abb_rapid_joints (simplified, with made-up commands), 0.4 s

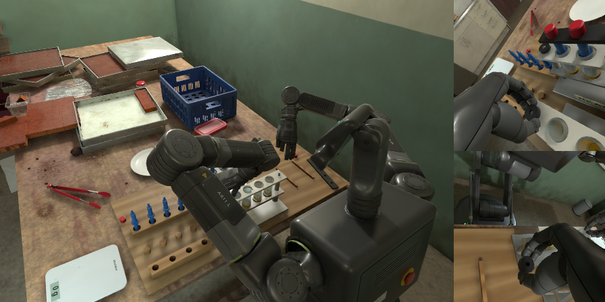R joints 103 41 -83 76 127 -105 -96, 496 -207 173, -2 2 -100, -77 64 3, 20, tips 15 28 124, 24 63 125, 6 64 125, -10 43 57, -21 42 52. L joints 137 18 -116 121 93 -97 149, 437 119 172, 3 3 -100, -55 -83 -4, 19, tips 15 -31 124, 24 -65 125, 6 -65 125, -10 -43 56, -22 -42 51. Torso joints 150. Base. Camera -122 467 886, 66 -42 -62, -53 -85 1
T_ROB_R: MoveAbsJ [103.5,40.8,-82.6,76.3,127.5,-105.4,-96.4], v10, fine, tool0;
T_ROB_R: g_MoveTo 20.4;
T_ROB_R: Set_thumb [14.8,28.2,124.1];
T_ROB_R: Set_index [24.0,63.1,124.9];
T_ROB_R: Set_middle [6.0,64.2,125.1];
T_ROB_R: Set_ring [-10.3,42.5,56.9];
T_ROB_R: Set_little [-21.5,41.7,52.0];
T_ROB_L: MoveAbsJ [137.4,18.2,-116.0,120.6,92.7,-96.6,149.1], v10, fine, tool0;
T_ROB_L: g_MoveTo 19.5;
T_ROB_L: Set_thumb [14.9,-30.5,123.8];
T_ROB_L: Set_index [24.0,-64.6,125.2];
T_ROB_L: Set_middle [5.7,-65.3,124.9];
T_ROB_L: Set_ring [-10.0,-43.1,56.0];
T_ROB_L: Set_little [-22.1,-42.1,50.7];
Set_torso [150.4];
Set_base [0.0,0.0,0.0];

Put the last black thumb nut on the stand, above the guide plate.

T_ROB_R: MoveAbsJ [105.8,33.7,-82.7,80.4,129.7,-110.8,-101.3], v150, fine, tool0;
T_ROB_R: g_MoveTo 4.7;
T_ROB_R: Set_thumb [16.8,47.4,118.4];
T_ROB_R: Set_index [21.8,54.6,122.4];
T_ROB_R: Set_middle [6.1,54.2,121.7];
T_ROB_R: Set_ring [-10.3,43.5,55.9];
T_ROB_R: Set_little [-21.5,41.6,51.2];
T_ROB_L: MoveAbsJ [137.5,18.2,-116.0,120.7,92.8,-96.6,149.2], v10, fine, tool0;
T_ROB_L: g_MoveTo 4.5;
T_ROB_L: Set_thumb [17.6,-47.4,118.7];
T_ROB_L: Set_index [21.6,-51.8,121.2];
T_ROB_L: Set_middle [5.9,-57.4,121.9];
T_ROB_L: Set_ring [-10.2,-43.3,55.9];
T_ROB_L: Set_little [-21.5,-41.3,51.3];
Set_base [0.0,-0.1,0.0];
